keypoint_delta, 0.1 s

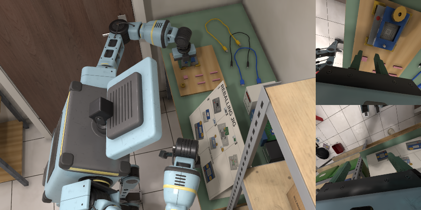R 4 1265 482, 0 100 0, -2 0 100, 110. L 13 1444 1134, 0 100 0, 98 0 21, 35. Base. Camera 2363, -7 85 53, 100 9 0

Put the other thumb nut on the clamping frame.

R500500500 L495509464492500517509499478
